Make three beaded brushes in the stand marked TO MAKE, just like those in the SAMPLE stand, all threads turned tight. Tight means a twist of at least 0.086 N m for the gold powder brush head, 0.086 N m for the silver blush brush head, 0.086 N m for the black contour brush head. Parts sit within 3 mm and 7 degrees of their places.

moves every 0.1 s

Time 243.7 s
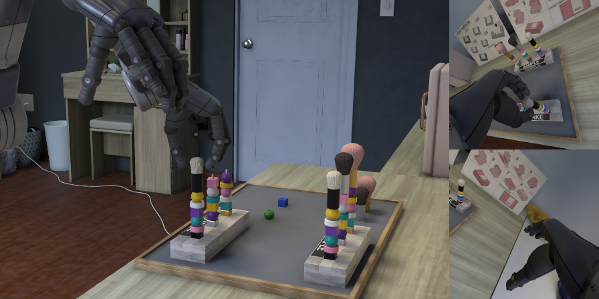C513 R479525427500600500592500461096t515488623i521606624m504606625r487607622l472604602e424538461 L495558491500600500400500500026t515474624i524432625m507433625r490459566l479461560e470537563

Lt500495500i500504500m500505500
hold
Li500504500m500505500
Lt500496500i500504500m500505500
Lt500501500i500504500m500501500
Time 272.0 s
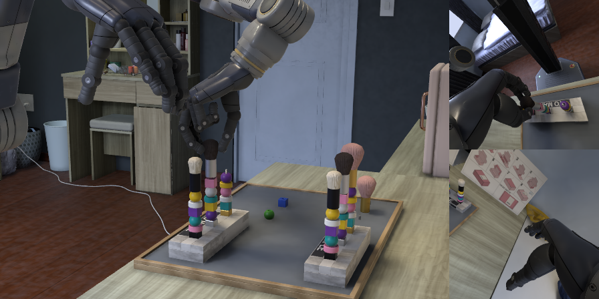C513 R479525427500600500592500461096t515488623i521606624m504606625r487607622l472604602e424538461 L500555505500600500600500495019t514471624i524436625m506436625r490457556l478458550e507495572

L499499500500497500500t502489497
L499500500500494500500t501495499i499503499m500502499
L499500501500488500500t500501500i500499500m500499500
L499499501500479499500t500502500i500498500m500498500e497504519
L499500501500465499500t500503500i500497500m500497500
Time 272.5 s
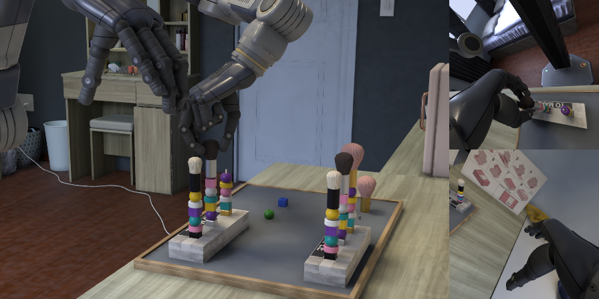C513 R479525427500600500592500461096t515488623i521606624m504606625r487607622l472604602e424538461 L500555504501600500598499520023t514473624i524434625m506435625r490457556l478458550e506496577

L499500501500453500500t500504500i500496500m500496500e486513544
L499499501499448500500t500503500
L499499501500447500500m500497500r500502504l500501503e479510546
L499499501500448500500t501501500i500499500
L499500500500450500500i500499500r500502507l501502506
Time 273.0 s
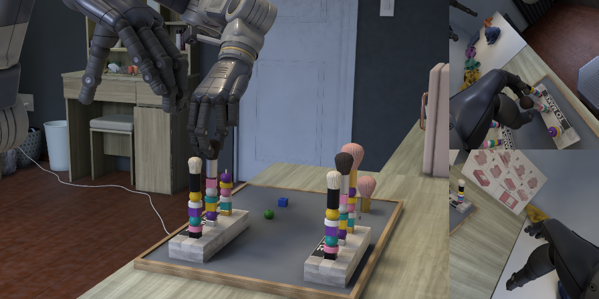C513 R479525427500600500592500461096t515488623i521606624m504606625r487607622l472604602e424538460 L500555505501600501539499592030t514476624i524431625m506430625r490459559l478459553e496502600

L498500500500451500500l501501503e474520523
L498500500500453500500l501502503
L499499499499453500500r500500502l501501503e475529504
L499499499500452500500r500500502
L500499500500451499500l500500502
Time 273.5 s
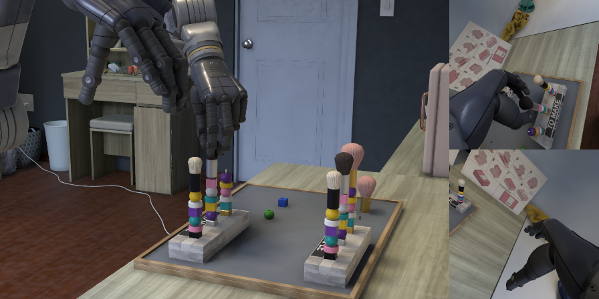C513 R479525427500600500592500461096t515488623i521606624m504606625r487607622l472604602e424538460 L500555505499600500453500588031t515476624i524430625m506430625r490459565l479461558e482516606

L500500500500449499500r500500502
L500500500501447500500l500500501
L500500500501446500500
L499501501501451500500e494520449
L498502502502461500500
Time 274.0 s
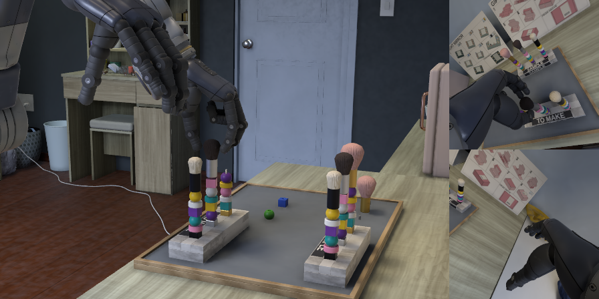C513 R479525427500600500592500461096t515488623i521606624m504606625r487607622l472604602e425538460 L500555504500600498402500522031t515476624i524430625m506430625r490459566l479461560e473534584

L498502502502474500500
L498501501501488500500
hold
hold
hold
Lt500497500i500504500m500505500
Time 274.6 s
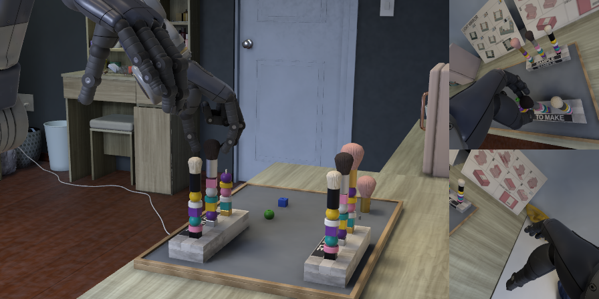C513 R479525427500600500592500461096t515488623i521606624m504606625r487607622l472604602e425538460 L500555505500600500400500498031t515476624i524430625m506430625r490459566l479461560e473535576

hold
Lt500497501i500504500m500505500
Lt500497501i500505500m500505500
L500499501t500497500m500505500
Lt500499500i500505500m501500500
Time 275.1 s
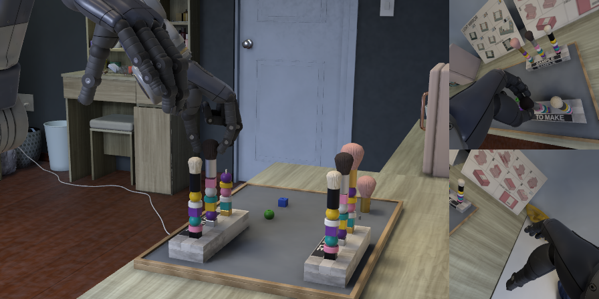C513 R479525427500600500592500461096t515488623i521606624m504606625r487607622l472604602e425538460 L500555505500600500400500498022t515473625i524437625m506436626r490459566l479461560e473535576

Li500505500
Lt500498499i499501500m500502499
Lt501492498i499502499m500505499r500500499l500500499
Lt501487497i499503498m499507498r500500497l500500498
L498500501500505500500i499504498l501500497
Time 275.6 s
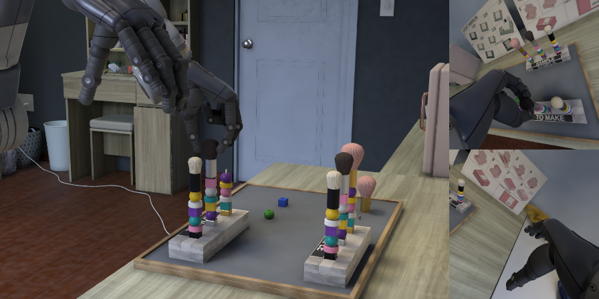C513 R479525427500600500592500461096t515488623i521606624m504606625r487607622l472604602e425538460 L500555505500600500400500498020t515473624i524438625m506437626r490459565l479461559e473535576

L499499501500516500500i499505499r500500497
L499499501500529500500i499505499r500500497l501499497e500494530
L499499501500542500500
L499500501500550500500t500488497i499506498m500507497r499500497l500500498e509477550
L499500501500553500500t500486496r499500497l500500498
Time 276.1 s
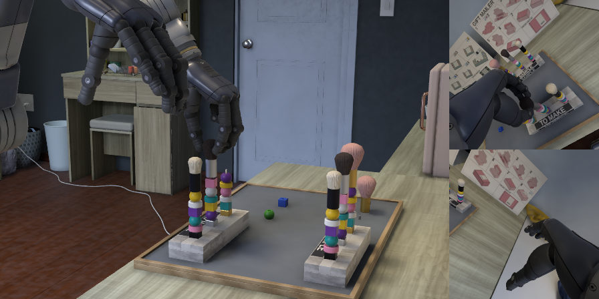C513 R479525427500600500592500461096t515488623i521606624m504606625r487607622l472604602e424538460 L500555504500600501417500556019t515472624i524438625m506437625r490459561l479461555e474530594

L499500501500553500500t500485496i499507498m500508497l500500498
L499500501499552501500m500507497r500499497l500499498
L499500501499550501500
L500499500500548501500i499506498l500499499
L501499499500547501500
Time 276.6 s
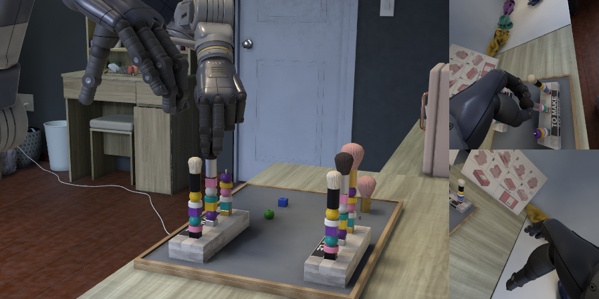C513 R479525427500600500592500461096t515488623i521606624m504606625r487607622l472604602e424538461 L500555505500600501497499600018t515472624i524439625m506438625r490459557l479460552e488508607

L501499499499548500500r500499499l500499499
L499499499499550500500
L499499499499552500500
L498499499500553501500
L498499499500553500500e523485451
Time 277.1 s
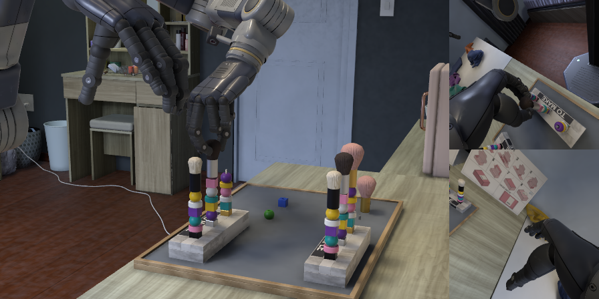C513 R479525427500600500592500461096t515488623i521606624m504606625r487607622l472604602e424538461 L500555505500600500579500561018t515472624i524439625m506438625r490458556l478459551e500502591

L499499499500552500500
L499498500500544500500
L498498500500532500500e508488467
L499499501500518500500
hold
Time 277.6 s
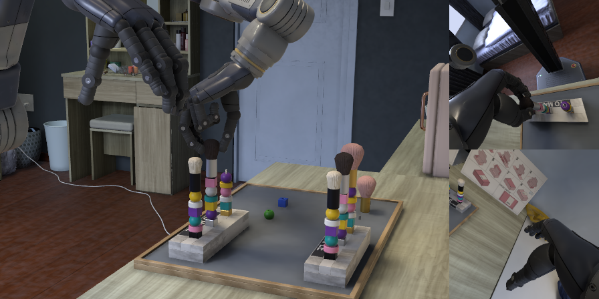C513 R479525427500600500592500461096t515488623i521606624m504606625r487607622l472604602e424538461 L500555504500600500600500496018t515472624i524439625m506437625r490458556l478459551e507495572

L499500501500501500500
hold
Lt499489497i499505499m500506498r500499499
L499500500500498500500t500496499i500502499m500502499
L499500501500495500500t500501500i500499500m500499500r500501500
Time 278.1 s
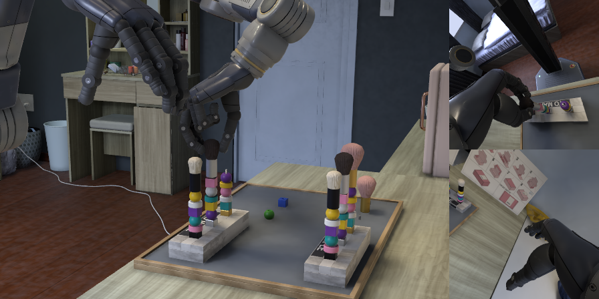C513 R479525427500600500592500461096t515488623i521606624m504606625r487607622l472604602e424538461 L500555505500600500600500495019t515472624i524439625m506437625r490457556l478459551e507495572

L499499501500485500500t500502500i500498500m500498500r500501500
L499499501500474499500t500503500i500497500m500497500
L499499501500462499500t500504500i500496500m500496500e490511537
L499500501499452500500t500504500i500494500m500495500r500500503l501502502
L499500501499448500500t500502500i500495500r500501503l501502505e480513547
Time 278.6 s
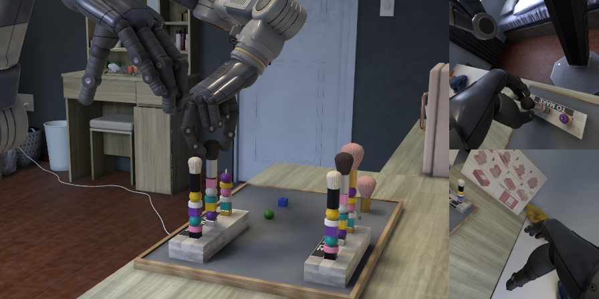C513 R479525427500600500592500461096t515488623i521606624m504606625r487607622l472604602e424538461 L500555505500600500586500550029t515477624i524433625m506432626r490458557l478459551e502501587

L499499501500448500500r500501507l501502505
L498499501500449500500e478508538
L498499500500449500500i500499500e476512531
L498500500500451500500r500500502l500500502e472523521
L499500500500452500500r500500502
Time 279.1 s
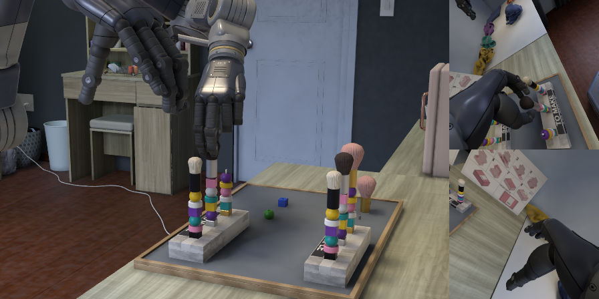C513 R479525427500600500592500461096t515488623i521606624m504606625r487607622l472604602e424538461 L500555505500600501509499600033t515477624i524430625m506430626r490459564l479461557e489508606

L499500499500451500500l500500502
L500499499500450499500r500500502e474537488
L500499500500449499500l500500501
L500499500500448499500l500500501
L500500500500446500500e484533453
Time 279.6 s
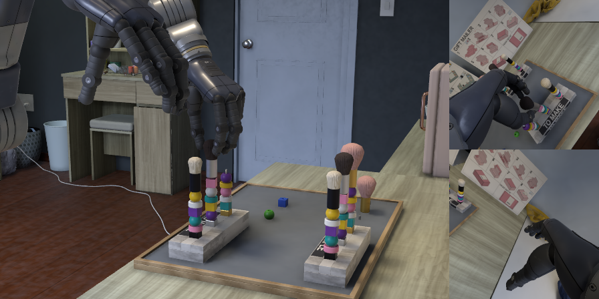C513 R479525427500600500592500461096t515488623i521606624m504606625r487607622l472604602e424538461 L500555504500600499425500566033t515477624i524430625m506430626r490460566l479461559e474527597

L500501501501445500500
L499501501502452500500
L498501502502466500500
L498501502501481500500
hold
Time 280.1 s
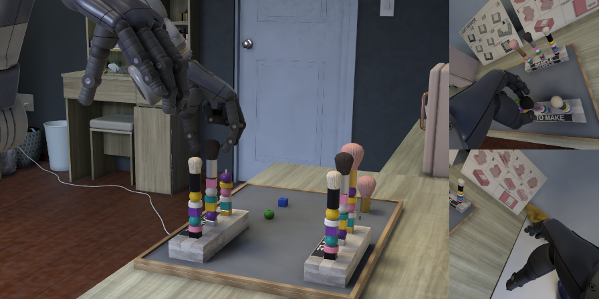C513 R479525426500600500592500461096t515488623i521606624m504606625r487607622l472604602e424538461 L500555505500600499400500501033t515477624i524430625m506430626r490459566l479461559e471536577

L499500501501499500500
L499500501
hold
Lt500495500i500505500m500506500
hold
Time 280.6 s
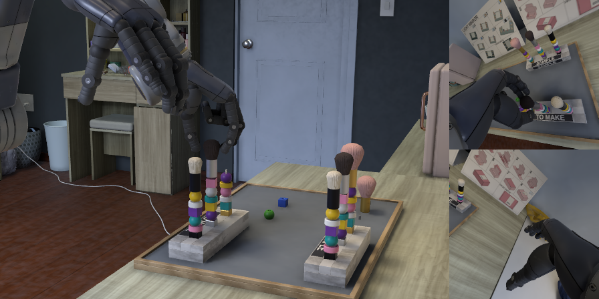C513 R479525427500600500592500461096t515488623i521606624m504606625r487607622l472604602e424538461 L500555505500600500400500498031t515477624i524430625m506431626r490459566l479461559e472536576

Lt500495500i500505500m500506500
Lt500495500i500505500m500506500
Lt501500500i500505500m500501499
Lt500501500i500505500
Lt500495499i499501500m500503499
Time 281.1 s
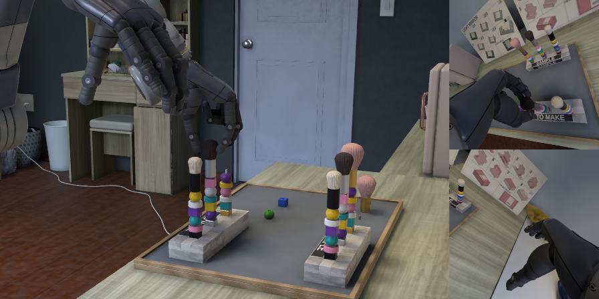C513 R479525427500600500592500461096t515488623i521606624m504606625r487607622l472604602e424538461 L500555505500600500400500498022t515474625i524438626m506436625r490459566l479461559e472536576

Lt501488498i499502499m500506499r500500498l500499499
Lr500500497l501500497
Lt501489497i499504498m500506497l501499497
L499499501500506500500t501489497m500507497r500500497e503498507
L499499501500517500500r500500497l501500498
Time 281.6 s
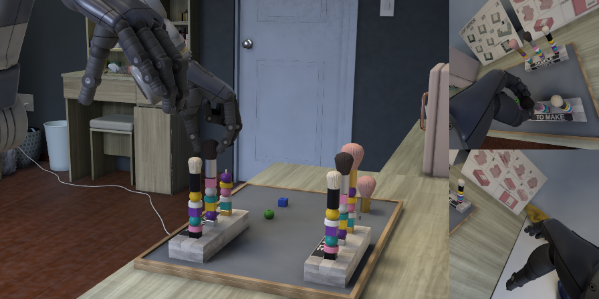C513 R479525427500600500592500461096t515488623i521606624m504606625r487607622l472604602e424538461 L500555505500600500400500505020t515472625i523437625m506437625r491459562l479460556e472535577

L500500501500530500500l500500498e499494532
L500500501500543500500i500505499r499500497l500500498
L499499501500551500500t500488497m500507498l500500498e508478550
L498499501499553500500t500486496i499506498m500508497r500500497l500499498
L499500501499553501500t500485496m499509497r500499497l500499498
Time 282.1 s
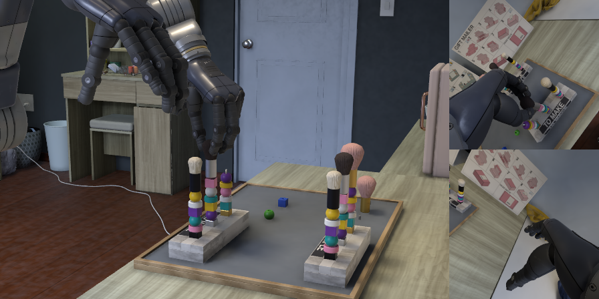C513 R479525427500600500592500461096t515488623i521606624m504606625r487607622l472604602e424538461 L500555505500600501438500579019t515471624i524437625m507437625r490460559l479460553e475526599

L499500500500552501500l500499498
L499500500500550500500
L500499500499549500500m500508497r500499499l500499499
L500499500499549501500
L500499499499551501500
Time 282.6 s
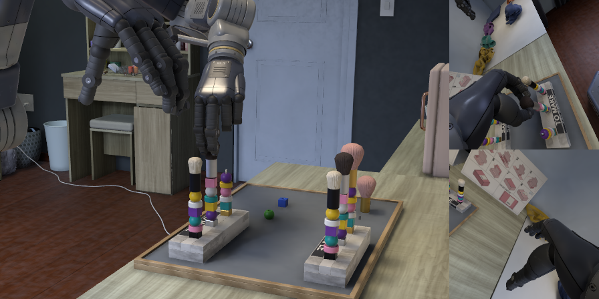C513 R479525427500600500592500461096t515488623i521606624m504606625r487607622l472604602e424538461 L500555505500600501527499596019t515471624i523437625m506438625r490458556l478458551e490506605

L499499499500553501500r499499499
L499499499500553500500
L499499499499553500500
L498499499499554500500e522485451
L498499499500550500500
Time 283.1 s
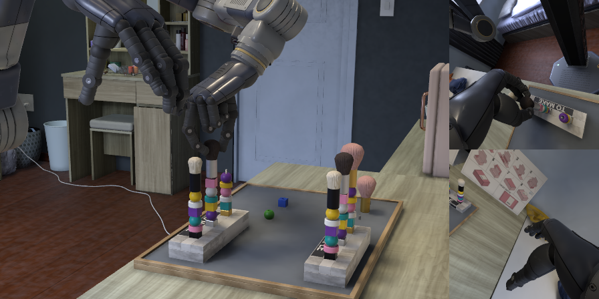C513 R480525427500600500592500461096t515488623i521606624m504606625r487607622l472604602e424538461 L500555505500600500595500530019t515471624i523437625m506438625r489457556l478458551e503500584

L499498500500540500500t499486496r500499500
L499498500500528500500e507489471
L498499501500515500500
hold
hold
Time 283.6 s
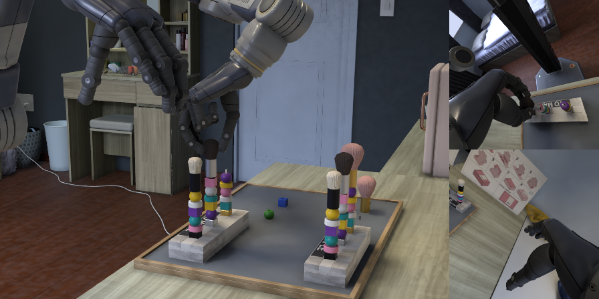C513 R479525427500600500592500461096t515488623i521606624m504606625r487607622l472604602e424538461 L500555505500600500600500495019t515471624i523437625m506437626r490457556l478458551e506496572

hold
L500500500500498500500t500491498i500503500m500506498
L499500500500495500500t500498500i500501500m500501500
L499499500500487500500t500501500i500499500m500499500
L499499501500478500500t500502500i500498500m500498500
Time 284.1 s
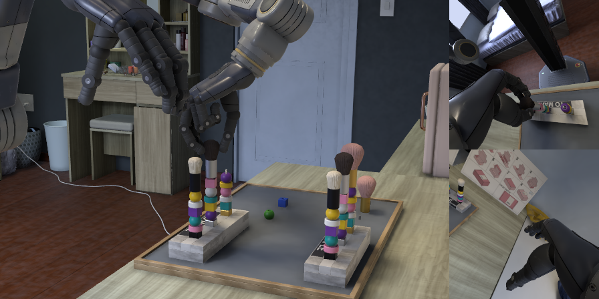C513 R479525427500600500592500461096t515488623i521606624m504606625r487607622l472604602e424538461 L500555504500600500600500509022t514473625i524436625m506436626r490457556l478458551e506497574

L499500502500465500500t500503500i500496500m500497500e492509533
L499500501500453500500t500505500i500495500m500494500r500501501l500500501
L499499501500448500500t500503500r500502503l501502503e481514547
L499499501500448500500i500497500m500496499r501503505l501503504
L499499501500448500500t501500500r500501506l501503504
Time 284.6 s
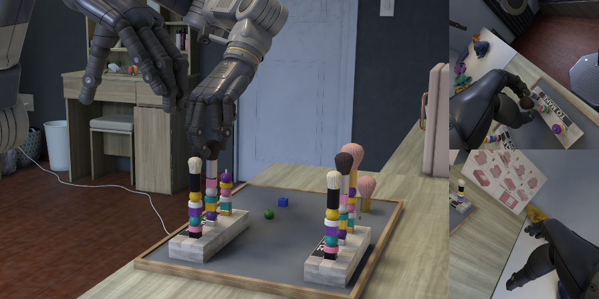C513 R479525427500600500592500461096t515488623i521606624m504606625r487607622l472604602e425538460 L500555505500600500564500577032t514477625i524431625m506430626r490459559l478460554e497503596

L499499500500449500500l500501505e477508533
L498500500500451500500r500500504l500499503
L498500500500453500500r500500502l500499503
L498500499500453500500r500500502
L499499499500453499500r500500502
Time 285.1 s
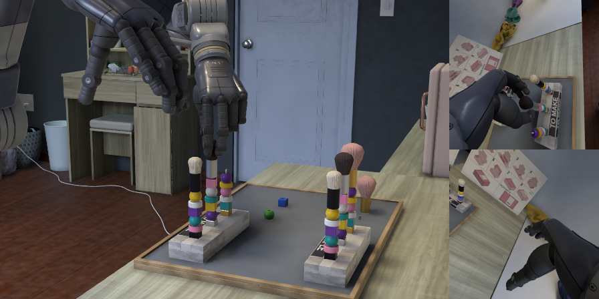C513 R479525427500600500592500461096t515488623i521606624m504606625r487607622l472604602e424538461 L500555505499600501478499598032t515477625i524430625m506429625r490459565l478461559e486510607

L500499500500451499500
L501499500500448499500
L500500500500446500500
L500500500501446500500
L499501501501451500500e494522448
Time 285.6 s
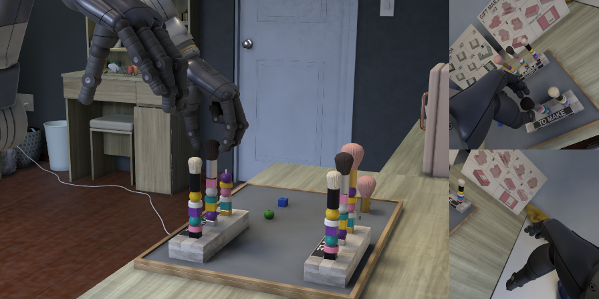C513 R479525427500600500592500461096t515488623i521606624m504606625r487607622l472604602e424538461 L500554504500600499407500538032t515477625i524430625m506429625r490459566l478461559e474531589

L498502502502461500500
L499501502502474500500
L498501501501488500500
hold
L499500502
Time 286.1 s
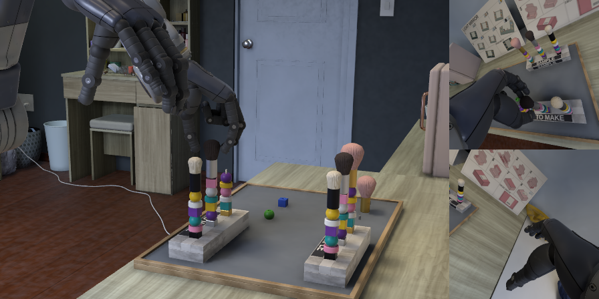C513 R479525427500600500592500461096t515488623i521606624m504606625r487607622l472604602e425538460 L500555505500600500400500498032t515477625i524430625m506429625r490459566l478461559e474534576

hold
Lt500494500i500505500m500505500
hold
Lt500494500i500505500m500505500
Lt500495500i500505500m500505500
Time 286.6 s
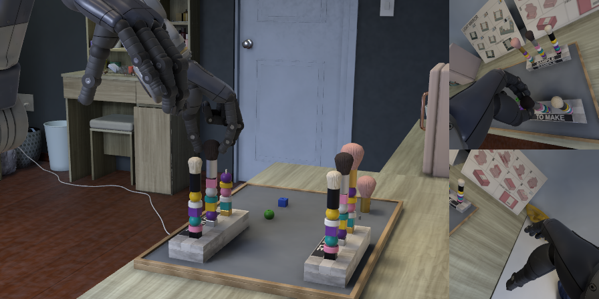C513 R479525427500600500592500461096t515488623i521606624m504606625r487607622l472604602e424538460 L500555505500600500400500498023t515472625i524434626m506434625r490459566l478461559e474534577

Lt500500499i500501500m500505500
Lt500497499i500502500m500501500
Lt500491498i499503499m500502499r500500499l501500499
Lt501485496i499506498m500504498r500500497l501500497
L499500500500505500500
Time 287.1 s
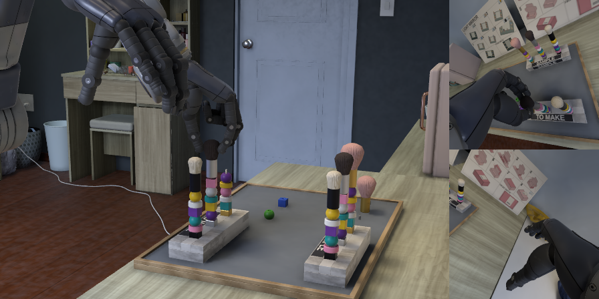C513 R479525427500600500592500461096t515488623i521606624m504606625r487607622l472604602e424538460 L500555505500600500400500498020t515471624i524436626m506435626r490459565l479461558e474534577

L499500500500516500500t501486496i499507498m500506497r500500497
L499499501500529500500i499508498m500507497r500500497l501500498e501493531
L500499501500542500500l501500498
L500499501500550500500t501486496r500500497l500500498e510475551
L499499501500553500500r500500497l500500498
